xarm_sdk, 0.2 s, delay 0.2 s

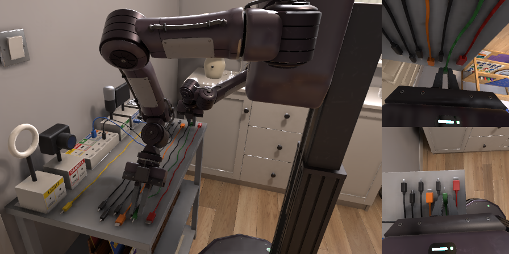R 361 -309 32, 2 -42 -91, -100 -4 0, 11. L 370 270 39, 1 66 -76, -100 -5 -6, 11. Base. Camera 125 759 567, 19 -87 -45, -97 -24 5
right.set_servo_cartesian([360.7, -309.4, 32.0, 179.8, -24.9, -87.4])
right.set_gripper_position(83)
left.set_servo_cartesian([370.0, 270.2, 38.9, -175.4, 40.7, -84.0])
left.set_gripper_position(83)
base.move(0.0, 0.0, 0.0)

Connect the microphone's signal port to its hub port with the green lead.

right.set_servo_cartesian([385.4, -304.6, 53.4, 180.2, -24.7, -69.2])
right.set_gripper_position(0)
left.set_servo_cartesian([393.8, 240.7, 63.9, -165.1, 21.3, -64.4])
left.set_gripper_position(0)
base.move(-0.1, -0.1, 0.0)
